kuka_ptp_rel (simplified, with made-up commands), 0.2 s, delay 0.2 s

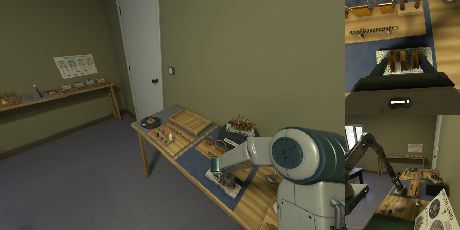R joints -24 35 18 119 95 -31 124, 511 256 53, 50 -7 -86, -17 -99 -1, 87. Torso joints 515. Base. Camera -7 206 729, 66 53 -53, 62 -78 0

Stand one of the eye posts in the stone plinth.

PTP_REL {A1 2.29, A2 -3.47, A3 0.85, A4 1.44, A5 0.59, A6 2.55, A7 -5.85}
GRIP(73.7)
